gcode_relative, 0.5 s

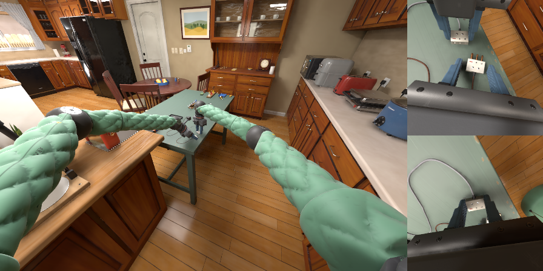R 1050 -142 817, -2 5 -100, -84 -55 -1, 35. L 985 -94 820, 23 -62 -75, -94 -35 0, 52. Camera 156 -16 1424, 80 -14 -58, -18 -98 0

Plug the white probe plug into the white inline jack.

T1 G91 G1 X-0.3 Y0.0 Z-0.1 A0.0 B0.0 C0.0 S0.3
T2 G91 G1 X0.3 Y-0.5 Z-2.0 A0.0 B0.0 C0.0 S11.7
